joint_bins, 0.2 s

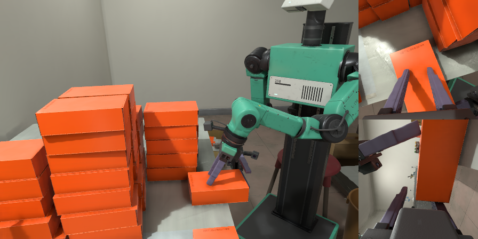R joints -19 -1 -5 113 82 -43 6, 461 -4 46, 68 74 0, 0 0 -100, 49. L joints 44 -8 -40 74 29 -88 168, 552 -78 65, 22 -34 -91, -84 -54 0, 40. Torso joints 685. Camera 1078 319 522, -65 -66 -37, -70 71 -4

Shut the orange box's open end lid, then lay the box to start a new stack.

115 121 130 132 130 138 116 236 128 128 128 128 128 128 128 127 128
